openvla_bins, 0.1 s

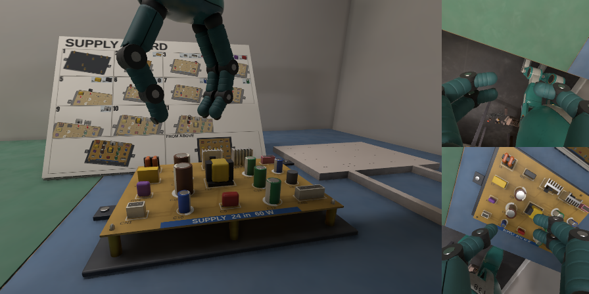R -38 -46 224, 0 96 27, 74 -18 65, 48, tips 0 -33 146, 12 32 147, -12 32 147. L -354 -55 3, -1 97 26, 89 -11 44, 43, tips 0 31 130, 12 -29 130, -12 -29 131. Base. Head -11 15. Camera 150, 0 -97 -26

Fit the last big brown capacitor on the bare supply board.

141 122 135 128 128 128 101 128 128 128 128 128 128 128 128 128 128 128 128 128 128 128 87 128 128 128 128 128 128 128 128 128 128 128 128 128 128
